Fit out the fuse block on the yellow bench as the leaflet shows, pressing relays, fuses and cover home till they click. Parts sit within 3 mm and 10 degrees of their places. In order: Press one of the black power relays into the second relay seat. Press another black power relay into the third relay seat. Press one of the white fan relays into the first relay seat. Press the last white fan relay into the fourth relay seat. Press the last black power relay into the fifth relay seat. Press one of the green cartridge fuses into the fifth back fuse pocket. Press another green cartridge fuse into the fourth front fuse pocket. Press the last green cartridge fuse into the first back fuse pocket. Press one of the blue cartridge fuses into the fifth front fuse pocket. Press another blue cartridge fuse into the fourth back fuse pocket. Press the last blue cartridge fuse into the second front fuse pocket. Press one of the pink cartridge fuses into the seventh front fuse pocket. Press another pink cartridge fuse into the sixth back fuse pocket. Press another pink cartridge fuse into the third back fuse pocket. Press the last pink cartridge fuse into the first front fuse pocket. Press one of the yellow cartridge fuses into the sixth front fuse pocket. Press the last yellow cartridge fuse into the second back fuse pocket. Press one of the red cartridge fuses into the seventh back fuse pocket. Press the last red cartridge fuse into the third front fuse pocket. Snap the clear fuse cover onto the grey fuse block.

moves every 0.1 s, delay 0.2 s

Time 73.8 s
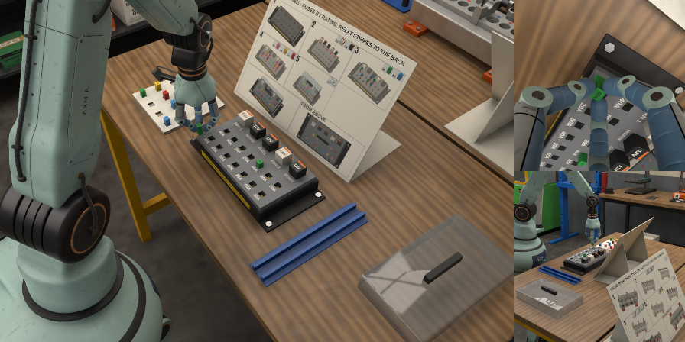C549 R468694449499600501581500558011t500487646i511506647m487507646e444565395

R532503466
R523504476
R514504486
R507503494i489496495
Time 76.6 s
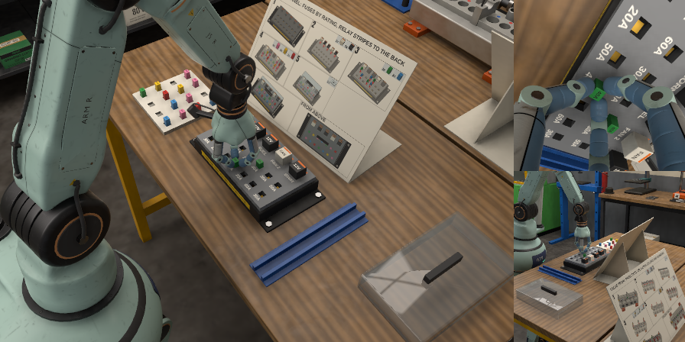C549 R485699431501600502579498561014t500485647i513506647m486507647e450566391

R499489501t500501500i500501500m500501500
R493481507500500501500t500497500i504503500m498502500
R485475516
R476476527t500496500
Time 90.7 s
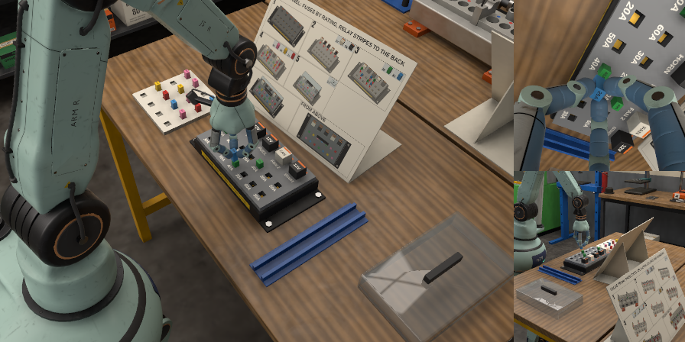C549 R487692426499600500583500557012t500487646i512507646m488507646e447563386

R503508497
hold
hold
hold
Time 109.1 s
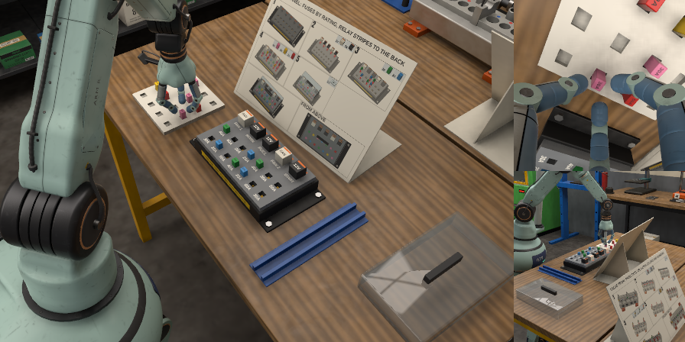C549 R451704480500600500582500558026t500479646i518511646m482511646e440580419

R500508499
R500505500t500504500i497498500m503498500
Rt500504500i496498500m504498500
Rt500504500m503498500
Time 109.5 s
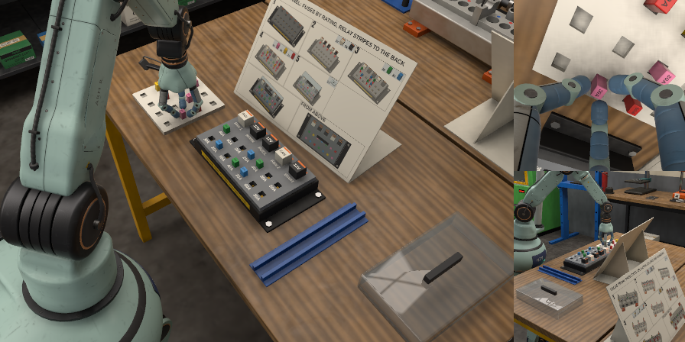C549 R451708480500600500581500558020t500483646i516509646m485509646e440581421

Rt500504500i496498500m504498500
Rt500504500i496498500m504498500
Rt500501499i498498498m502498498
Rt500504497i494496496m506496496
R500499500t500507496i491494494m509494494
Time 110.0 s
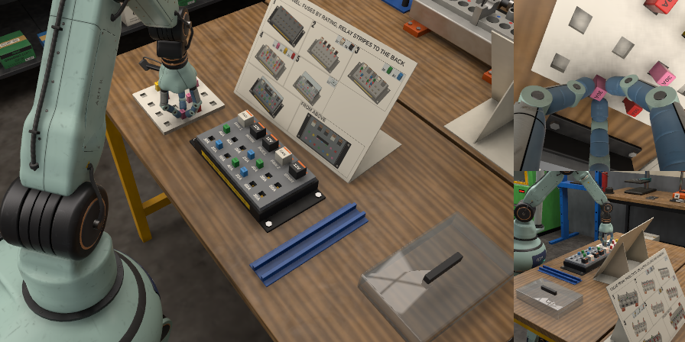C549 R451708480500600500581500558013t500486647i513508647m487508647e440581421

R500494500i491495496m509495496
R501488498i492496496
R506480491t500506497
R513475481
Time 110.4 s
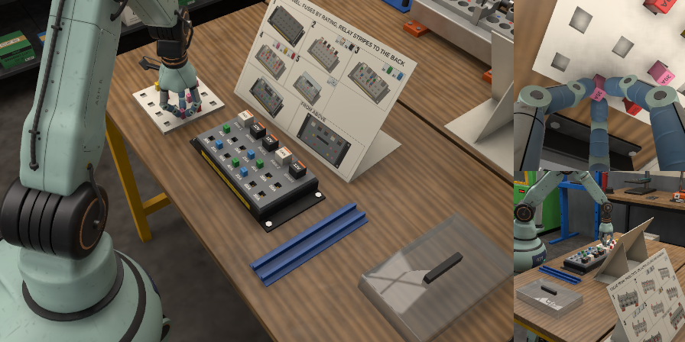C549 R451706480500600500581500558012t500487646i512507646m488507646e440580419

R522476470
R527480462
R529486459499501500500
R530489457
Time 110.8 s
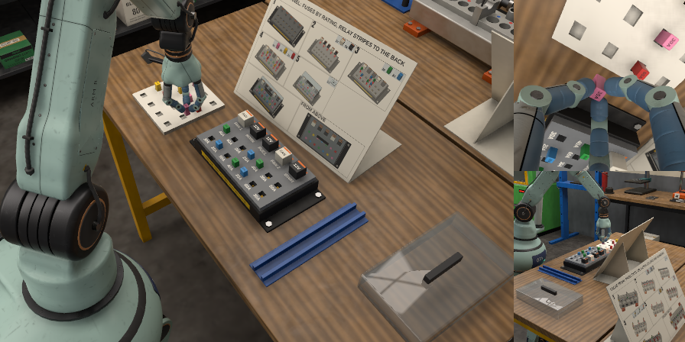C549 R458696470500600501581500558012t500487646i512507646m488507646e442571407

R531492457
R531494457
R532496457
R532498456
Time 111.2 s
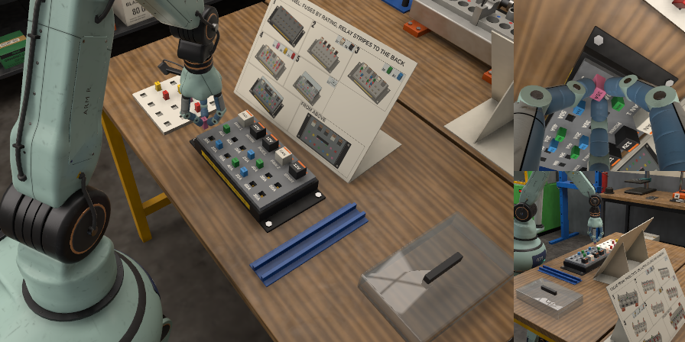C549 R471691451500600500582500558012t500487646i512507646m488507646e444565395

R531499456
R532501456
R532503457499501499500
R531504458
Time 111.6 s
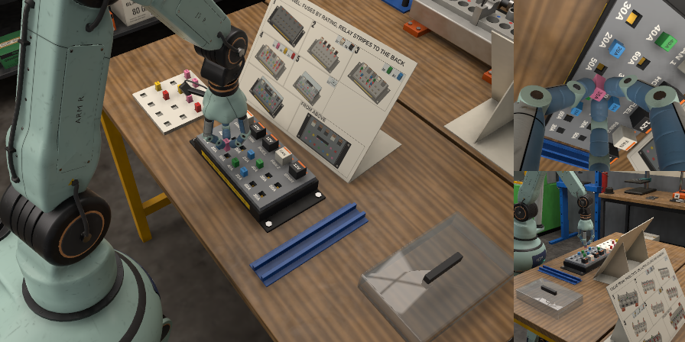C549 R484690432499600501582500558012t500487646i512507646m488507646e446563386

R528506462
R524509468
R516510478
R508509488
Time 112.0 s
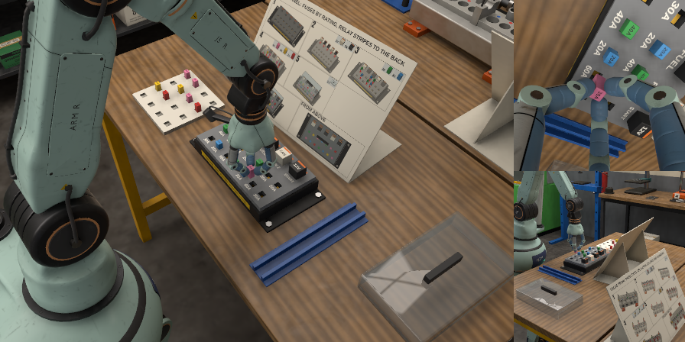C549 R496692414499600501582500557012t500487646i512507646m488507646e450563383

R504505496
R501502499
hold
hold
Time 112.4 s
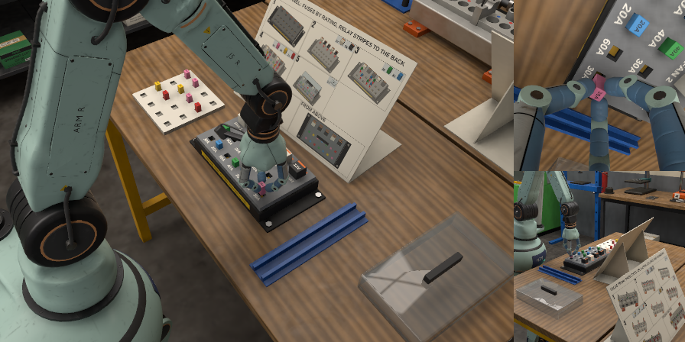C549 R500695410500600500582500557012t500487646i512507646m488507646e453564383

hold
R500501500
R500502500500499499500
R500504500
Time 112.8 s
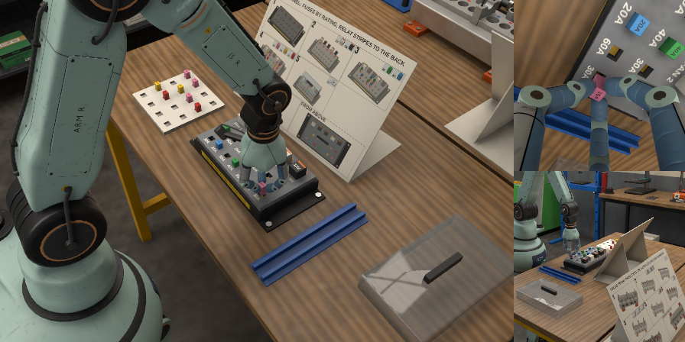C549 R500696410500600500582500557012t500487646i512507646m488507646e453564383

R500505501500499500500
R500505501
R500504500
R500504500
